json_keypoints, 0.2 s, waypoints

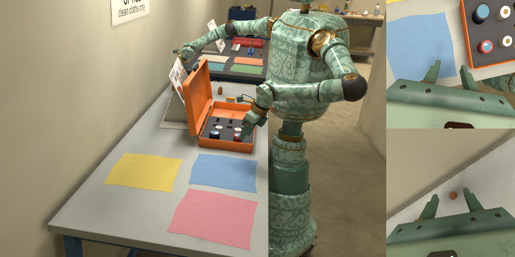R 493 -670 94, 34 -31 -89, -69 -72 -1, 60. L 374 295 125, 23 -25 -94, -73 -68 0, 48. Base. Camera 901 1540 726, -22 -89 -40, -97 22 5
{"right": {"points": [452.2, -632.6, 200.4, 520.4, -641.3, 94.2, 464.9, -698.9, 93.4]}, "left": {"points": [346.5, 324.9, 237.5, 349.3, 271.4, 124.9, 399.0, 317.7, 124.6]}, "base": [0.0, 0.0, 0.000]}

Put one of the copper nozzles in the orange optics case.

{"right": {"points": [451.5, -632.9, 199.9, 516.3, -645.3, 93.7, 467.7, -695.6, 93.0]}, "left": {"points": [346.0, 325.2, 237.7, 348.8, 271.6, 125.2, 398.6, 317.9, 124.9]}}
